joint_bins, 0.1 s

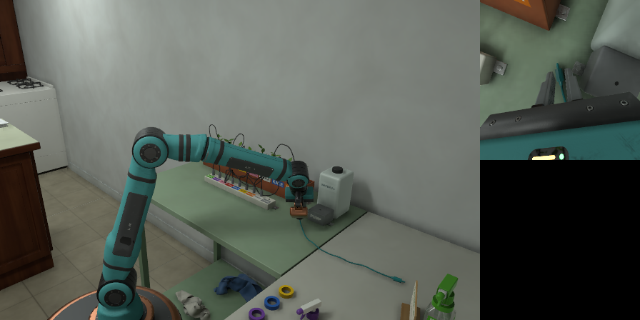R joints 28 12 97 27 58 97, 773 -283 36, 41 22 -89, 66 -74 12, 19. Base. Camera -296 -1232 816, 57 73 -37, 79 -61 1

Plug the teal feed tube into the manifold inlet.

128 128 129 128 127 127 43 128 128 128
